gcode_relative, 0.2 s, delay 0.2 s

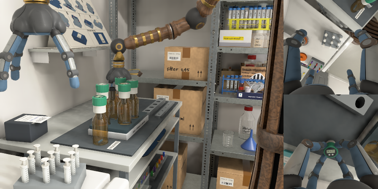R 684 -201 64, 0 0 -100, 17 99 0, 44, tips 0 -31 178, 32 0 179, 1 33 178, -32 1 178. L 476 452 291, 0 0 -100, -1 -100 0, 195, tips 0 110 179, 110 0 179, 0 -110 179, -110 0 179. Base. Camera -71 910 398, 48 -85 -22, -87 -49 1

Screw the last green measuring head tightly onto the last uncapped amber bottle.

T1 G91 G1 X-4.7 Y9.5 Z46.0 A0.0 B-0.1 C18.8 S29.4
